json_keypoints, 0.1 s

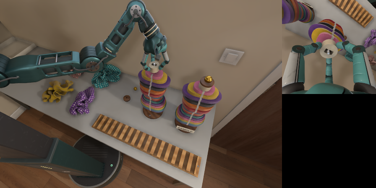R 221 -585 1238, -1 0 -100, 41 91 0, 46, tips 0 -31 152, 27 16 151, -27 16 153. Base. Camera -260 -562 1692, 57 6 -82, 2 -100 -6
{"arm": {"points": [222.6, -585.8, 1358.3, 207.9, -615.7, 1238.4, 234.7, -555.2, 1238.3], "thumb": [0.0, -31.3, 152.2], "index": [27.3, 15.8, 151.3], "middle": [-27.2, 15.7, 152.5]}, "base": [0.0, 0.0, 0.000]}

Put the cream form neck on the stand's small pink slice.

{"arm": {"points": [222.5, -587.8, 1345.9, 210.6, -610.0, 1225.8, 231.4, -563.2, 1226.0], "thumb": [0.0, -27.3, 151.2], "index": [23.5, 13.5, 150.7], "middle": [-21.2, 12.7, 150.8]}, "base": [-0.1, 0.0, 0.000]}
